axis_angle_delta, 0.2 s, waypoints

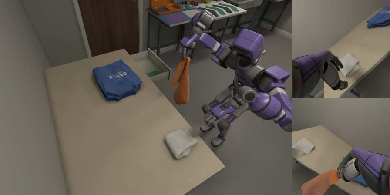R 568 -130 1141, 0 0 -100, 100 0 0, 1, tips 14 41 123, 21 55 125, 3 57 125, -12 51 122. L 618 216 947, 14 -2 -99, -98 17 -14, 43, tips 15 -18 124, 21 -76 126, 4 -76 126, -13 -76 122. Base. Camera 1201 511 1697, -34 -59 -73, -88 48 2

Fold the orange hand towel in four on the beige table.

right position: 0.0 0.0 0.0; gripper: 0.0; thumb: 0.4 1.7 -0.7; index: -0.2 -1.2 -0.5; middle: 0.1 -0.6 -0.2; ring: 0.0 0.0 0.0
left position: 0.0 0.0 0.0; gripper: 4.3; thumb: 0.0 0.0 0.0; index: 0.0 0.0 0.0; middle: 0.0 0.0 0.0; ring: 0.0 0.1 0.0
base: 0.0 0.0 0.0
